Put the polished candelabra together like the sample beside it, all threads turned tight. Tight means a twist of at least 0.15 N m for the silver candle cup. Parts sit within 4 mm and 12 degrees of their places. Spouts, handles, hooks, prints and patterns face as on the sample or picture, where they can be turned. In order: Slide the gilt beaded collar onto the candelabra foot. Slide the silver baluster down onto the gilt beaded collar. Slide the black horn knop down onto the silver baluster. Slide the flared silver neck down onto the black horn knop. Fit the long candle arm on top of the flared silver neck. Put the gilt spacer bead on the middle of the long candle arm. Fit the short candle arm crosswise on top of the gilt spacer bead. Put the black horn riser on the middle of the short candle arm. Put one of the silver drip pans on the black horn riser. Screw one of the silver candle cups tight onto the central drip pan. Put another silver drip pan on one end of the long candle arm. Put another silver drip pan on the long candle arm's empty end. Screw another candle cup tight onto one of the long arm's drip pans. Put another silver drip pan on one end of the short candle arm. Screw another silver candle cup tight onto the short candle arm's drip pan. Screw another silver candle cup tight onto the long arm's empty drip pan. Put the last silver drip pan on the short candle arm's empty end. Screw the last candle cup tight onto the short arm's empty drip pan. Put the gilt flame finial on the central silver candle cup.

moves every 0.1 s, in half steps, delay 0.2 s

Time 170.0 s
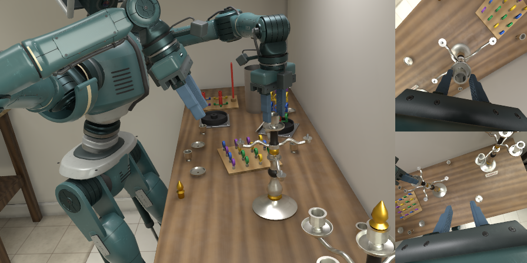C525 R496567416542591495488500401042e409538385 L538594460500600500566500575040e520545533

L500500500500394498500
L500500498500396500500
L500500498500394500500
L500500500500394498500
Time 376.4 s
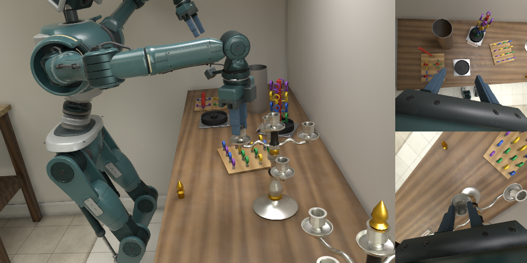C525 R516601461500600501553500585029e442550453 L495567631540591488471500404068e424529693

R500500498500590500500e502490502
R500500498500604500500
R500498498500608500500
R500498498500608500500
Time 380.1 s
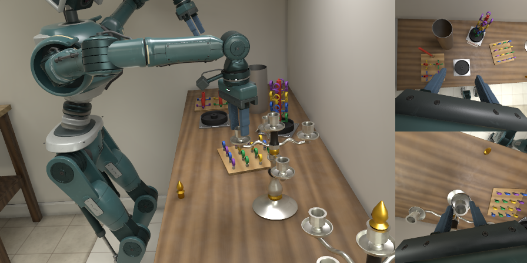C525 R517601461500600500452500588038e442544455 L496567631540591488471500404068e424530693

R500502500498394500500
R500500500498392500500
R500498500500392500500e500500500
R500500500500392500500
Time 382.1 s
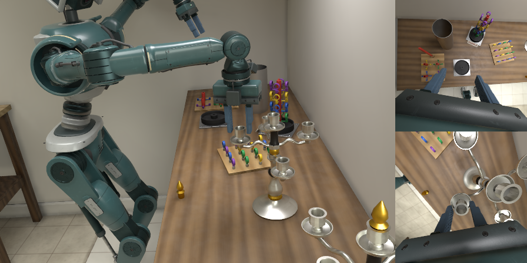C525 R517601461500600500599500485038e442549454 L496567631540591488471500404068e424530693

R500500500500400500500e498496500
R500500500500438500500
hold
hold
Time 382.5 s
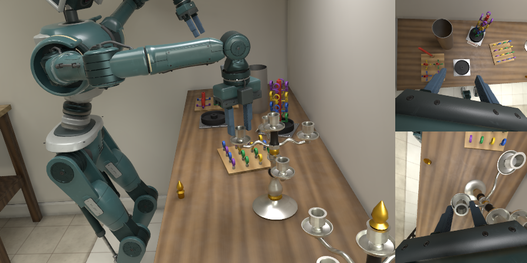C525 R517601461500600500582500557038e442548454 L496567631540591488471500404068e424529693

R500500500500500500500
hold
R500500500500500500461
hold
hold
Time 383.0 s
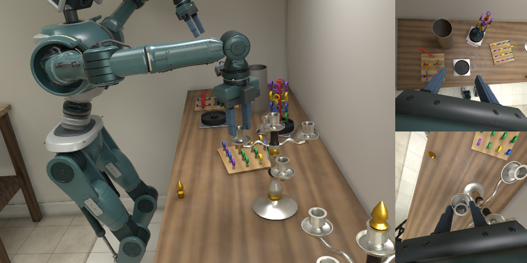C525 R517601461500600500580500560035e442549454 L495567631540591488471500404068e424529693

hold
hold
hold
R500500500500508500500
R500500500500546500500
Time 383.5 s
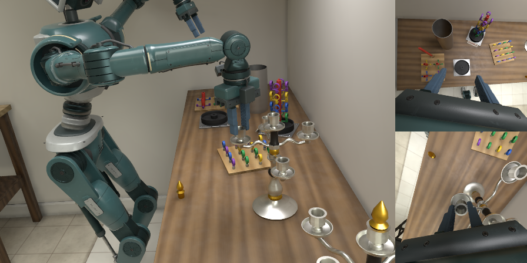C525 R517601461500600500580500560028e442549454 L496567631540591488471500404068e424529693

R500500500500586500500
R500500500502604500500
R498500498502606500500
R498500498502608500500
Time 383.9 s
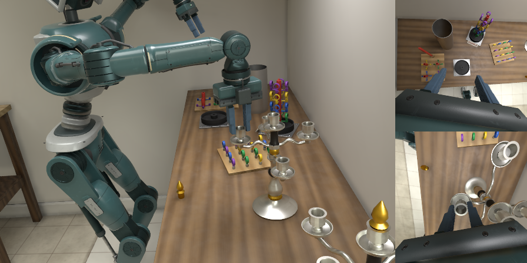C525 R517601461500600500600500510028e442548454 L496567631540591488471500404068e424529693

R498500498502608500500
R498500500500608500500e496492500
R498500500500608502500
R498500500502606502500
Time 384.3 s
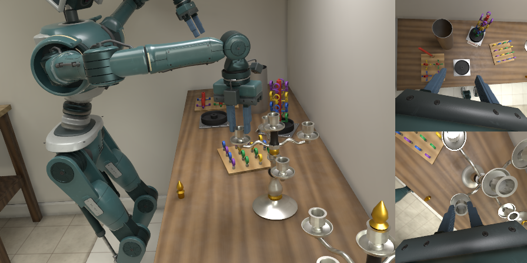C525 R517601461500600500575500433028e442548454 L496567631540591488471500404068e424530693

R496500500502606500500
R496500500502608502500
R496500500502608502500e500492502
R496500500502608502500
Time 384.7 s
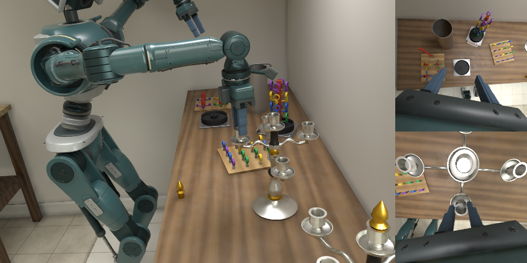C525 R517601461500600499503499400028e442547454 L496567631540591488471500404068e424530693

R496500502504608500500
R496500502504606500500
R496500502504606500500
R498500502502608500500e496494500
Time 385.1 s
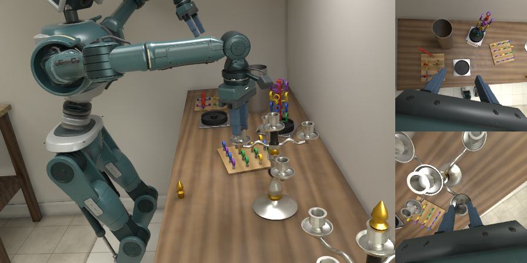C525 R517601461500600499428499430028e442546454 L496567631540591488471500404068e424529693

R498500502502608500500
R498500502502606500500
R498500502502606500500
R498500502502608500500e496492500
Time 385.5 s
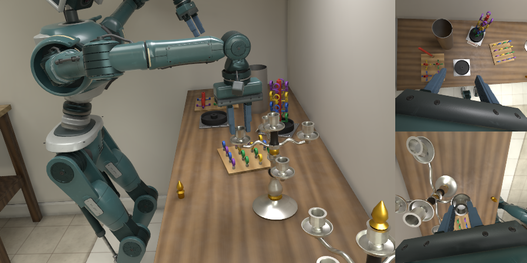C525 R517601461499600499400499504028e442545455 L496567631540591488471500404068e424530693

R498500502502608500500
R498500502502608500500
R498500502502600500500
R498500502500562500500
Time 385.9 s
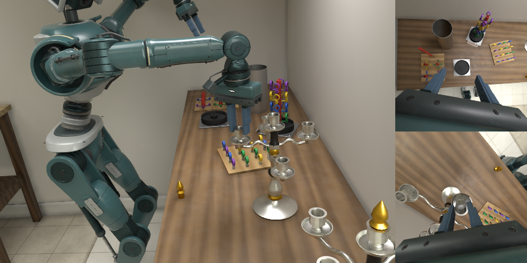C525 R517601461500600500436500577028e442544455 L496567631540591488471500404068e424529693

hold
hold
hold
R500500500500500500511
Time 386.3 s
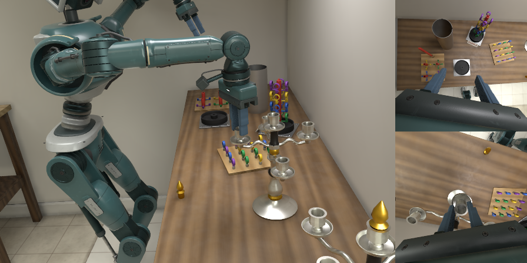C525 R517601461500600500459500591028e442544455 L496567631540591488471500404068e424529693

hold
hold
hold
R500500502500474500500
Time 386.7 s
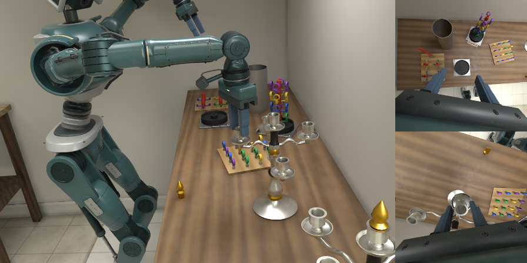C525 R517601461500600500459500591039e442544455 L495567631540591488471500404068e424529693

R500500502500430500500
R500500500500402500500
R500500498500396500500e500500500
R500500500498394500500
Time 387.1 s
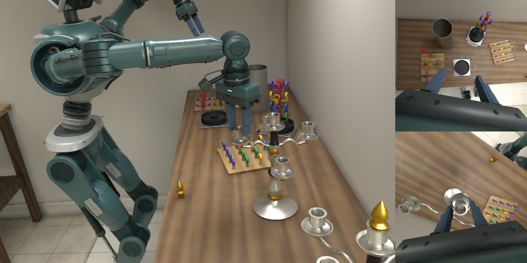C525 R517601461500600500423500564039e442545454 L495567631540591488471500404068e424529693

R500498500498392498500
R500500500500392500500
R500500500500392500500
R500500500498392500500
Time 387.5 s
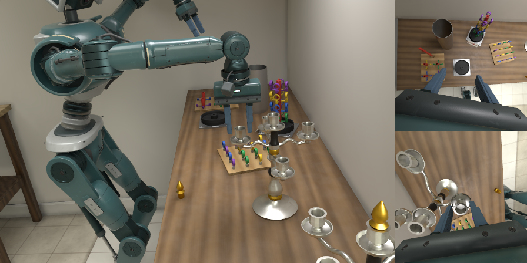C525 R517601461500600500401500488039e442546454 L495567631540591488471500404068e424529693

R500500500498394500500
R500500500500394500500e498500500
R500500500500392500500
R500500500500392498500
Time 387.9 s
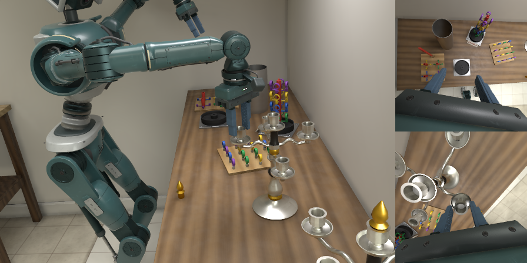C525 R517601461499600500441500419039e442546454 L496567631540591488471500404068e424530693

R500500500500394498500
R500500498498394500500
R500500500498392500500e502496502
R500500502500392500500
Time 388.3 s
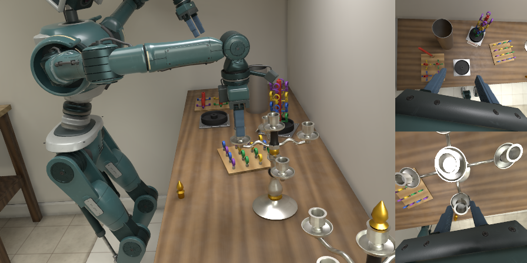C525 R517601461500600500519500402039e442548454 L495567631540591488471500404068e424530693

R500500500500392500500
R500502498498392500500
R500500500498394498500
R500498500500394500500
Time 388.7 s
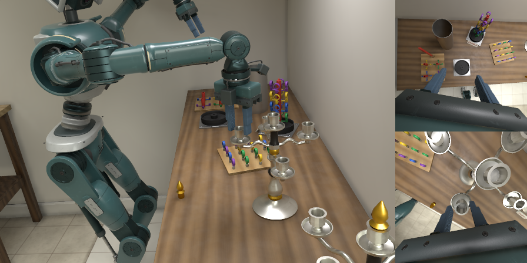C525 R517601461500600500585500448039e442548454 L496567631540591488471500404068e424530693

R500500500500392500500
R500502502500392500500
R500500500498394500500e498498500
R500498500498418500500
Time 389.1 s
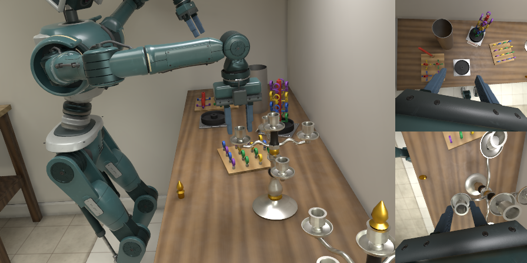C525 R517601461500600500596500527039e442549453 L496567631540591488471500404068e424530693

R500498500500462500500
hold
R500502500500500500500
hold
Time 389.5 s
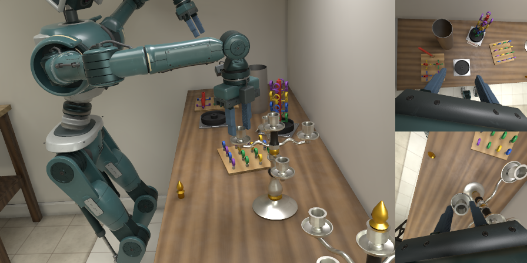C525 R517601461500600500580500560039e442549453 L496567631540591488471500404068e424530693

R500500500500500500461
hold
hold
hold
hold
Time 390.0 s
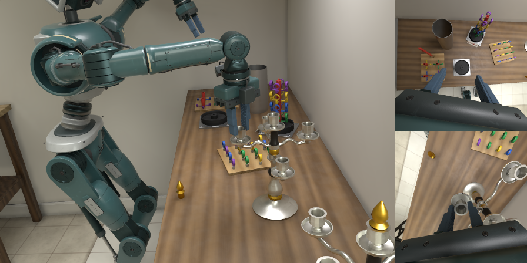C525 R517601461500600500580500560029e442549454 L496567631540591488471500404068e424530693

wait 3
R500500500500524500500
R500500500500568500500
R500500500502598500500
R500500498502606500500
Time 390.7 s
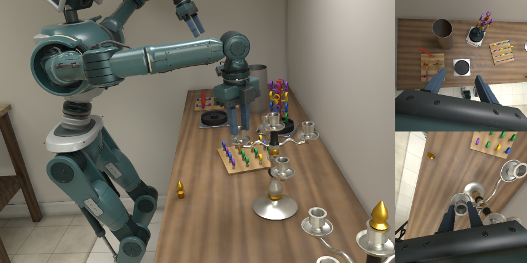C525 R517601461500600500588500548028e442549454 L496567631540591488471500404068e424530693

R498500498502606500500e500492500
R498500498502608500500
R498500500502608500500
R498500500502608502500
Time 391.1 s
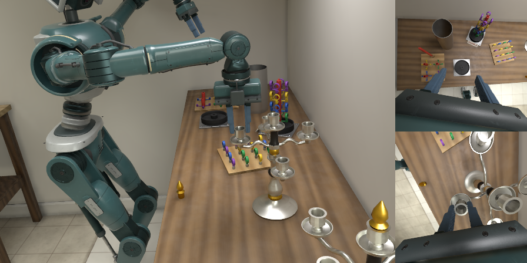C525 R517601461500600500595500470028e442548454 L496567631540591488471500404068e424530693

R498500500502606502500
R498500500502606502500
R496500500502608502500e502492502
R496500500502608502500
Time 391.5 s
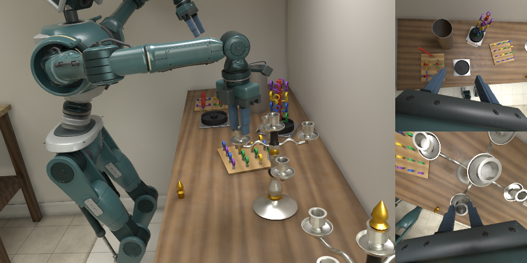C525 R517601461500600500543500410028e442548454 L496567631540591488471500404068e424530693

R496500500502608502500
R496500500504608502500
R496500502504606500500
R496500502502606500500
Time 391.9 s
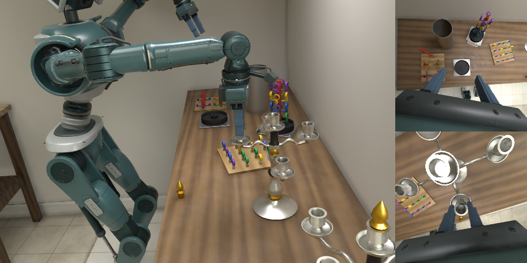C525 R517601461500600499462499407028e442547454 L496567631540591488471500404068e424530693

R498500502502608500500e498490502
R498500502504608500500
R498500502504608500500
R498500502502606500500
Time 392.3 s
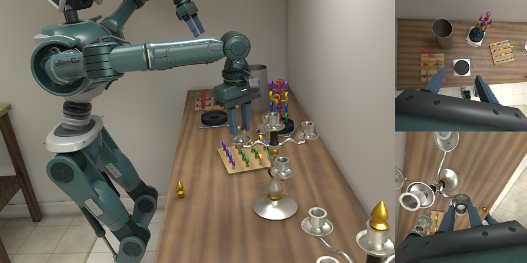C525 R517601461500600499406499465028e442545455 L496567631540591488471500404068e424530693

R498500502502606500500
R498500502502608500500
R498500502502608500500
R498500502502606500500e500486502
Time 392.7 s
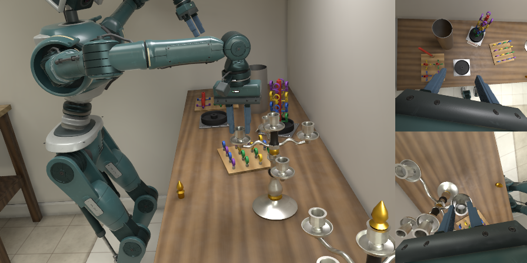C525 R517601461500600500410500544028e442545454 L496567631540591488471500404068e424530693

R498498502500582500500
R498498502500540500500
hold
hold
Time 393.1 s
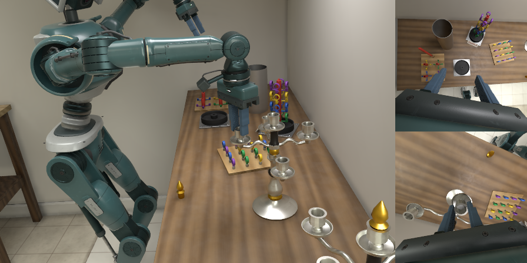C525 R517601461500600500458500591028e441543455 L496567631540591488471500404068e424529693

R500498500500498500511
hold
hold
R500502500
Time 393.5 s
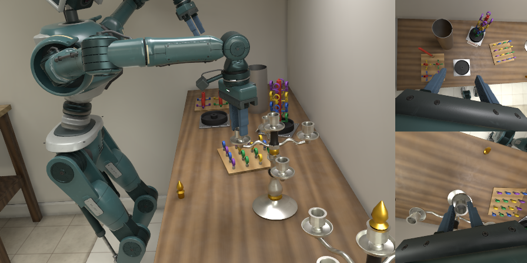C525 R517601461500600500459500591038e442543455 L496567631540591488471500404068e424529693

R500502500500492500500
R500500500500454500500
R500500500500414500500
R500500500500396500500
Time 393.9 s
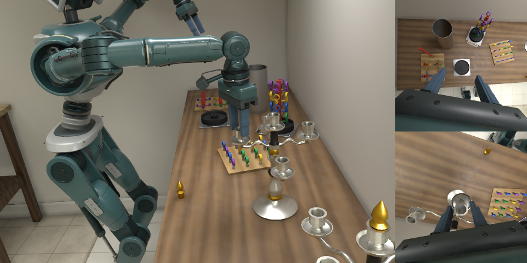C525 R517601461500600500452500588039e442543455 L496567631540591488471500404068e424530693

R500500500498394500500
R500500500498394500500
R500500500500392500500
R500498500500392500500
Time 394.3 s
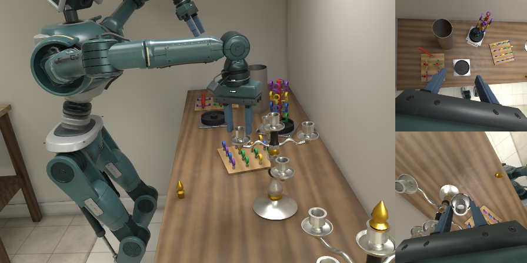C525 R517601461500600500404500529039e442545454 L496567631540591488471500404068e424530693

R500500500498392498500
R500500500498392498500e498500498
R500500500500394500500
R502498502500392500500
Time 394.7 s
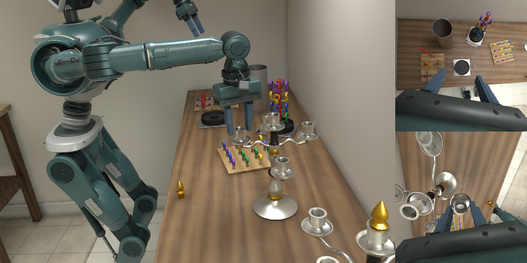C525 R516601461500600500414500449039e441546454 L496567631540591488471500404068e424530693

R500500500500392500500
R500500500498394500500
R500502498498394500500
R500500500500392500500e498498500
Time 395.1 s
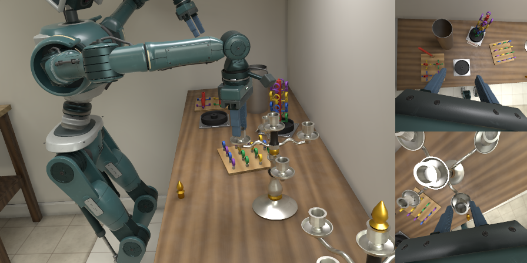C525 R517601461500600500479500402039e442547454 L496567631540591488471500404068e424530693

R500500500500392498500
R500498502500392498500
R500500500498394500500
R500500500498392500500
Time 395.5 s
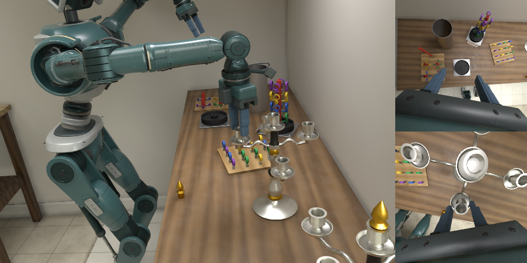C525 R517601461500600500557500418039e442548454 L496567631540591488471500404068e424530693

R500500500500394500500
R500500498500394500500
R500500500498392500500e498498500
R500500500498392500500
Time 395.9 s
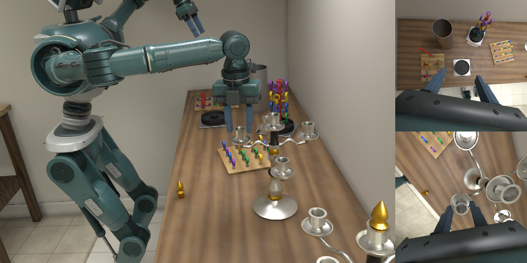C525 R517601461500600500599500485039e442549453 L496567631540591488471500404068e424530693

R500500502500400500500
R500502500500438500500
hold
hold
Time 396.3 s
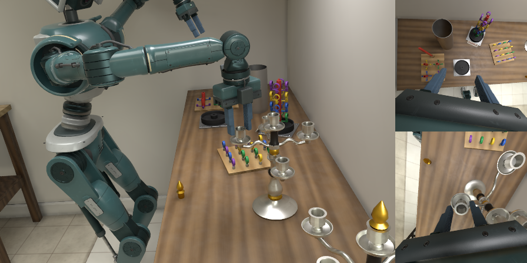C525 R517601461500600500582500557039e442549453 L496567631540591488471500404068e424530693

hold
R500500500500500500461
hold
hold
hold
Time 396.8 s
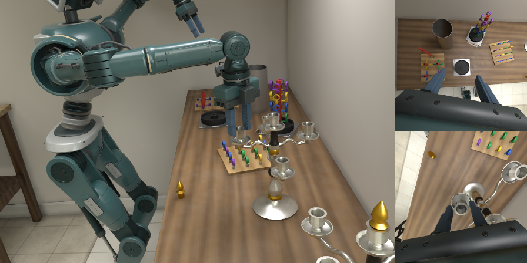C525 R517601461500600500580500561035e442549453 L496567631540591488471500404068e424530693

hold
hold
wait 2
R500500500500524500500
R500500500500566500500
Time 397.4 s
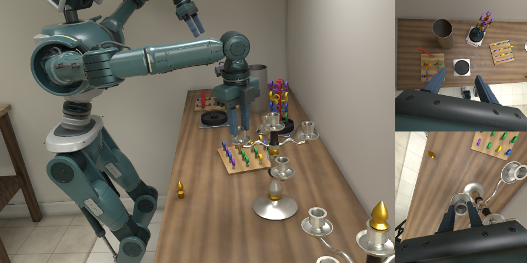C525 R517601461500600500580500561029e442549453 L496567631540591488471500404068e424530693

R500500500500594500500
R498500500502602500500e500492500
R498500500502602500500
R498500500502602500500
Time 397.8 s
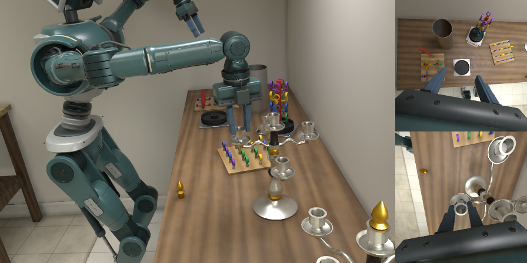C525 R517601461500600500600500502029e442549454 L496567631540591488471500404068e424530693

R498500500502602500500
R498500500502602502500
R498500500502604502500
R498500500502604502500e500494502
